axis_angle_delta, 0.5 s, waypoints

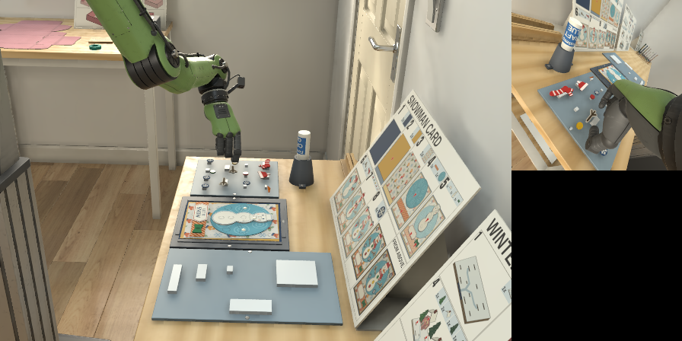R 316 -429 23, -3 -2 -100, -88 -48 4, 25, tips 17 19 107, 17 75 108, 7 43 75, -10 40 66. Base. Camera -960 -666 645, 89 12 -45, 14 -99 2

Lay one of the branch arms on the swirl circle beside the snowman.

position: -0.7 -1.1 -2.8; gripper: 2.4; thumb: 0.0 0.0 0.0; index: -0.1 -0.1 0.0; middle: 0.0 0.0 0.0; ring: 0.0 0.0 0.0
